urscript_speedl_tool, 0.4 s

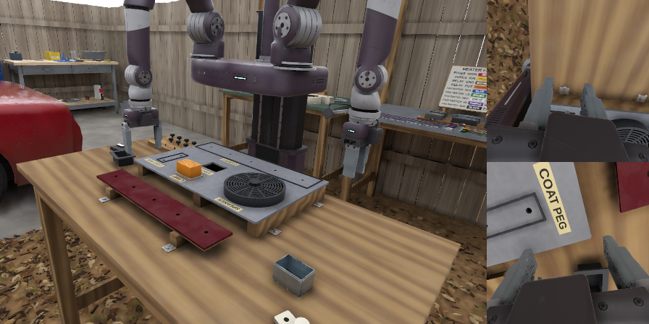R -309 323 971, 0 100 0, -76 0 -65, 90. L 291 279 729, 0 100 0, -73 0 -69, 38. Base. Camera 413, 2 35 94, 100 -5 0

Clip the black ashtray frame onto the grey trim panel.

speedl(in_tool([-0.218, 0.051, 0.024, -0.01, 0.01, 0.12]), a=5) # right
rq_move(10) # right
speedl(in_tool([0.000, 0.000, 0.000, 0.00, 0.00, 0.00]), a=5) # left
rq_move(151) # left
set_base([0.000, 0.000, 0.000])
